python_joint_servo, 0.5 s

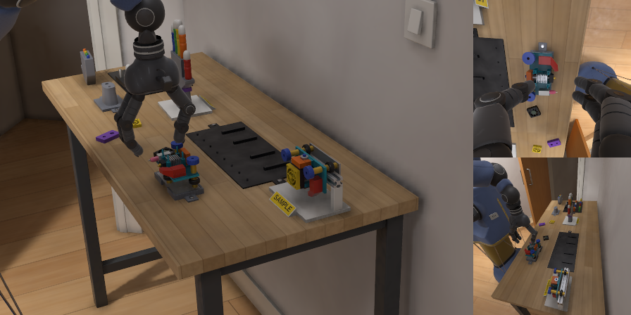R joints 143 38 -121 128 -68 34 -17, 575 -179 116, 1 0 -100, -98 -21 -1, 72, tips 0 -44 177, 15 51 178, -15 51 178. Torso joints 404. Base. Camera 449 -1667 759, 17 89 -42, 98 -21 -5
arm.servo_j([2.499, 0.664, -2.118, 2.233, -1.195, 0.586, -0.303])
arm.gripper.move(0.072)
arm.move_thumb(0.000, -0.044, 0.177)
arm.move_index(0.015, 0.051, 0.178)
arm.move_middle(-0.015, 0.051, 0.178)
torso.move(0.404)
base.move(0.000, 0.000, 0.000)

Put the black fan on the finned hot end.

arm.servo_j([2.487, 0.648, -2.106, 2.224, -1.194, 0.593, -0.248])
arm.gripper.move(0.061)
arm.move_thumb(0.000, -0.041, 0.166)
arm.move_index(0.015, 0.039, 0.166)
arm.move_middle(-0.015, 0.039, 0.167)
